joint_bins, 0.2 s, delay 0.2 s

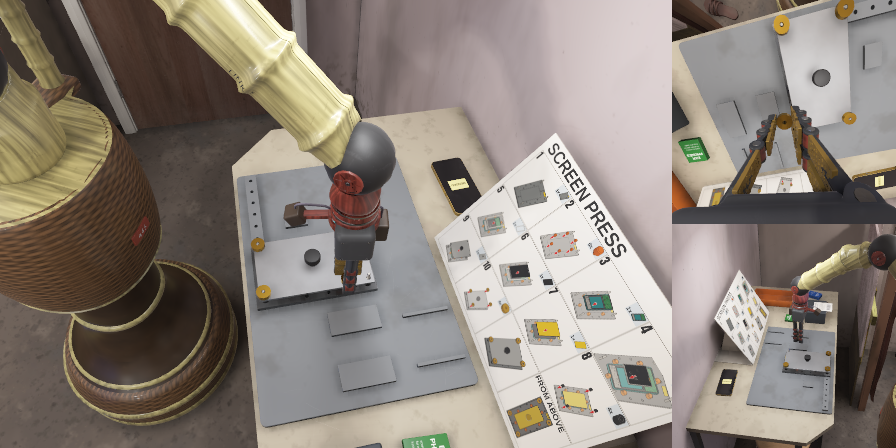R joints 7 25 29 79 0 47 -21, 661 -76 111, -1 0 -100, -25 97 0, 23. Torso joints 231. Base. Camera 716 -440 779, -12 56 -82, 97 24 2

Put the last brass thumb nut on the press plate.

123 134 126 122 126 131 75 29 128 128 128 128
